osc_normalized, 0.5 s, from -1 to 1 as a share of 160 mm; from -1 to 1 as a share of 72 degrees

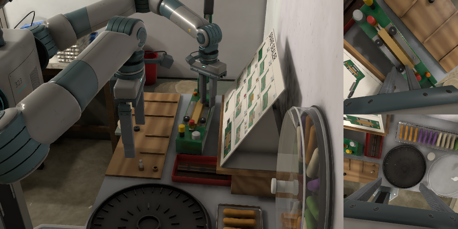R 496 -232 291, 0 0 -100, 0 -100 0, 128. L 658 291 85, 0 0 -100, -80 61 0, 30. Base. Camera 689 -1047 870, -10 84 -53, 99 10 -3

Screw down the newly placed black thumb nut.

[0.000, 0.000, 0.000, 0.000, 0.000, 0.000, -1.00, -0.004, 0.003, 0.001, 0.006, -0.003, 0.730, 0.53, 0.000, 0.000, 0.000]
